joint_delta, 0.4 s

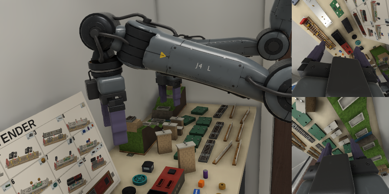R joints 10 1 -1 85 15 -95 -72, 489 -267 141, 0 0 -100, 85 -52 0, 62. L joints 13 5 -5 101 15 -114 25, 489 261 265, 0 0 -100, 57 -82 0, 94. Torso joints 717. Base. Camera 237 781 516, 30 -90 -31, -95 -29 -9

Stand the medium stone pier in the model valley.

R494478473446411561411500 B500500500
